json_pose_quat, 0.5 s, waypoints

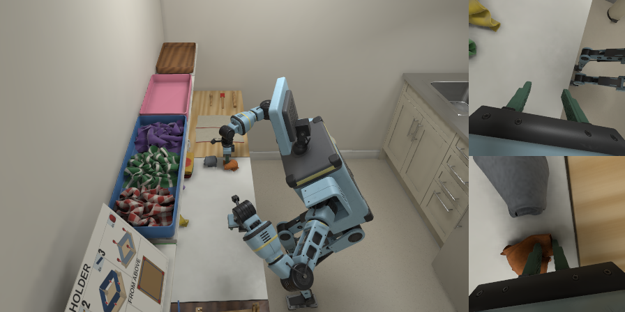R 463 -393 16, -1 2 -100, -2 -100 -2, 21. L 430 271 191, 3 -42 -91, -100 -8 0, 60. Base. Camera 518 1239 1348, -5 -78 -62, -100 5 2
{"right": {"position": [0.463, -0.393, 0.016], "rotation": [0.008, -1.000, 0.010, 0.007], "gripper": 0.021}, "left": {"position": [0.430, 0.271, 0.191], "rotation": [0.147, 0.718, -0.661, 0.158], "gripper": 0.060}, "base": [0.000, 0.000, 0.000]}

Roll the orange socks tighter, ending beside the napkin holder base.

{"right": {"position": [0.462, -0.394, 0.013], "rotation": [0.006, -1.000, 0.009, 0.007], "gripper": 0.013}}
